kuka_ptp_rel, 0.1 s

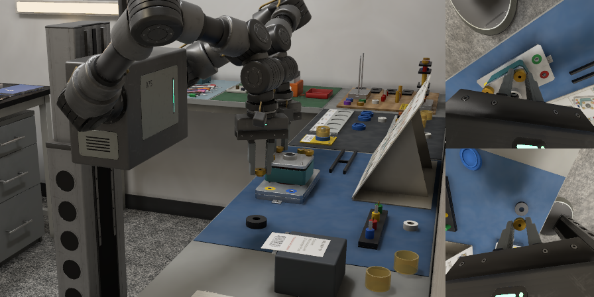R joints 133 26 -125 110 -64 31 50, 493 -223 139, -1 0 -100, -87 -49 1, 25. L joints 121 15 -106 117 -69 23 150, 439 99 101, 0 0 -100, 67 74 0, 25. Torso joints 575. Base. Camera 908 -1486 566, -36 89 -28, 93 37 0

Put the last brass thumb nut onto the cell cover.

R: PTP_REL {A1 -0.11, A2 0.01, A3 -0.02, A4 0.04, A5 0.06, A6 -0.13, A7 0.04}
R: GRIP(20.1)
L: PTP_REL {A1 0.32, A2 -0.13, A3 -0.71, A4 0.04, A5 0.76, A6 0.02, A7 -12.39}
L: GRIP(20.3)
SET_torso({t1 1.0})
